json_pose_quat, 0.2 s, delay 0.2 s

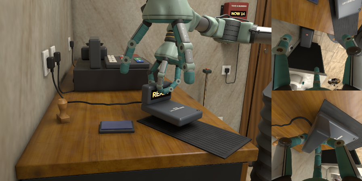R 494 177 99, 7 35 -93, -97 24 2, 26, tips 0 -35 146, 10 9 143, -9 10 143. L 361 392 211, 0 0 -100, 0 -100 0, 142, tips 0 82 147, 71 -41 147, -71 -41 147. Camera 123 822 298, 56 -78 -27, -81 -59 2
{"right": {"position": [0.494, 0.177, 0.099], "rotation": [0.139, -0.605, 0.775, 0.119], "gripper": 0.026, "thumb": [0.000, -0.035, 0.146], "index": [0.010, 0.009, 0.143], "middle": [-0.009, 0.010, 0.143]}, "left": {"position": [0.361, 0.392, 0.211], "rotation": [0.001, 1.000, 0.000, -0.001], "gripper": 0.142, "thumb": [0.000, 0.082, 0.147], "index": [0.071, -0.041, 0.147], "middle": [-0.071, -0.041, 0.147]}}

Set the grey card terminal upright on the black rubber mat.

{"right": {"position": [0.475, 0.186, 0.076], "rotation": [0.135, -0.610, 0.771, 0.123], "gripper": 0.010, "thumb": [0.000, -0.005, 0.134], "index": [0.008, -0.010, 0.136], "middle": [-0.009, -0.010, 0.136]}, "left": {"rotation": [0.000, 1.000, 0.000, 0.000]}}
